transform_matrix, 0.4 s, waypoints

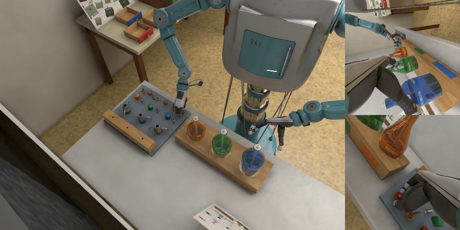R 297 -317 772, 4 0 -100, 99 11 4, 13, tips 16 26 124, 15 65 125, 7 43 74. L 355 131 913, 81 -12 -58, 15 99 0, 96, tips 16 19 119, 21 -113 120, 4 -113 122. Base. Camera 970 132 1896, -46 -35 -82, -50 86 -9
right matrix: -0.107 0.994 0.036 0.297 0.994 0.107 0.000 -0.317 -0.004 0.036 -0.999 0.772; gripper: 0.013; thumb: 0.016 0.026 0.124; index: 0.015 0.065 0.125; middle: 0.007 0.043 0.074
left matrix: -0.569 0.154 0.808 0.355 0.093 0.988 -0.124 0.131 -0.817 0.005 -0.576 0.913; gripper: 0.096; thumb: 0.016 0.019 0.119; index: 0.021 -0.113 0.120; middle: 0.004 -0.113 0.122
base: 0.000 0.000 0.000

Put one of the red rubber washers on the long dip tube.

right matrix: -0.107 0.994 0.036 0.297 0.994 0.107 0.000 -0.317 -0.004 0.035 -0.999 0.772; gripper: 0.000; thumb: 0.015 0.037 0.122; index: 0.017 0.054 0.123; middle: 0.007 0.043 0.069
left thumb: 0.016 0.020 0.119; middle: 0.004 -0.114 0.121
